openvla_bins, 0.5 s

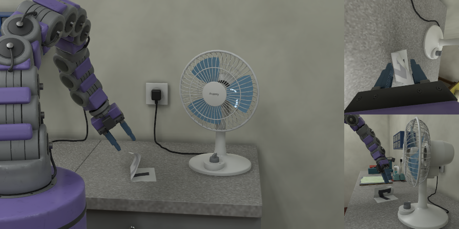R -154 88 1863, 53 76 37, 82 -57 -2, 47. Base. Camera 638, 0 -97 -24

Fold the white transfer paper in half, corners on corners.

125 137 137 71 156 91 120 128 128 128
